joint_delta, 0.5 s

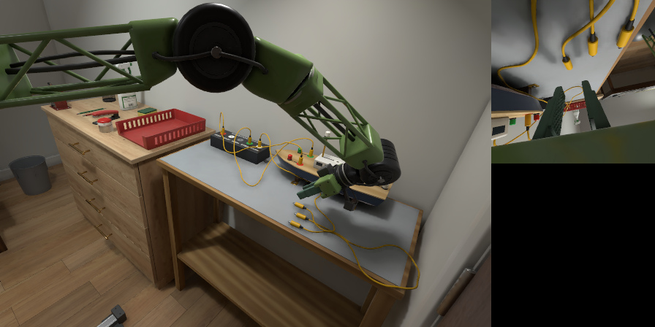R joints 16 76 50 31 88 36, 1020 -150 906, -31 63 -71, -90 -44 0, 31. Torso joints 816. Base. Camera 550 -621 1345, 43 77 -48, 88 -46 6

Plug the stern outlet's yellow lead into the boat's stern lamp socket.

R499507498501495498491 B500500500
